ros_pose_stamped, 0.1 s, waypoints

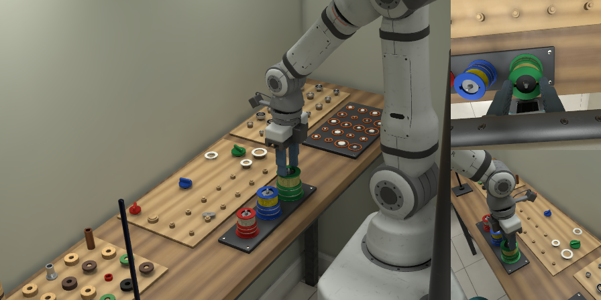R 360 -60 87, 1 0 -100, -7 -100 0, 39. Camera -362 1234 994, 49 -71 -50, -84 -53 -7
pose: {position: {x: 0.3599, y: -0.0603, z: 0.0866}, orientation: {x: 0.999, y: -0.033, z: 0.003, w: 0.000}}
gripper: {position: 0.0389}

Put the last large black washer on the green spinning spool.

pose: {position: {x: 0.3679, y: -0.0501, z: 0.1005}, orientation: {x: 0.999, y: -0.033, z: 0.004, w: 0.000}}
